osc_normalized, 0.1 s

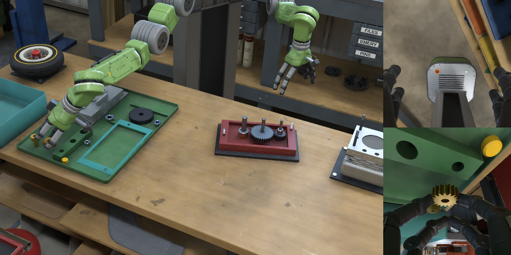R 270 -849 62, -37 -49 -79, 80 -59 0, 27, tips 18 -24 146, 18 19 146, -18 6 146, -18 -4 146. L 386 46 31, 0 0 -100, 0 -100 0, 126, tips 18 74 147, 18 -74 147, -18 -74 147, -18 74 147. Base. Camera 1491 -1130 984, -67 44 -60, 54 84 2

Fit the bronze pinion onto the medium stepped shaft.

[0.015, 0.030, 0.078, 0.001, 0.000, 0.015, 0.80, 0.000, 0.000, 0.000, 0.000, 0.000, 0.000, 0.000, 0.000, 0.000, 0.000, 0.000, 0.000, 0.000, 0.000, 0.000, 0.000, 0.000, 0.000, -1.00, 0.000, 0.000, 0.000, 0.000, 0.000, 0.000, 0.000, 0.000, 0.000, 0.000, 0.000, 0.000, 0.000, 0.000, 0.000]
